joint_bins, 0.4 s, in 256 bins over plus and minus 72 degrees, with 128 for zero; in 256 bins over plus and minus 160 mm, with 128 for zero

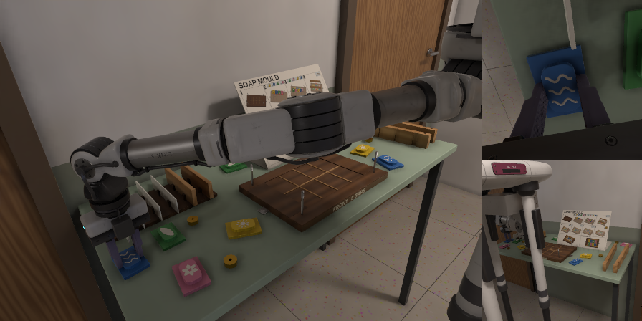R joints -79 91 106 40 77 80 38, 593 603 20, 1 0 -100, 4 -100 0, 33. Torso joints 641. Base. Camera 70 677 445, 73 -53 -44, -61 -79 -7

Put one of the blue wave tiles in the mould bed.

113 138 126 166 127 127 107 47 128 128 128 128
